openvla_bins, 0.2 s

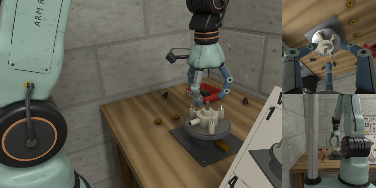R 179 3 611, 10 90 43, 57 -40 71, 72, tips 0 -44 146, 38 22 146, -38 22 146. Base. Camera 421, -9 -90 -42

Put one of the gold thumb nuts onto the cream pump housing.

111 114 156 120 70 101 130 128 128 128 128 128 128 128 128 128 128 128 128
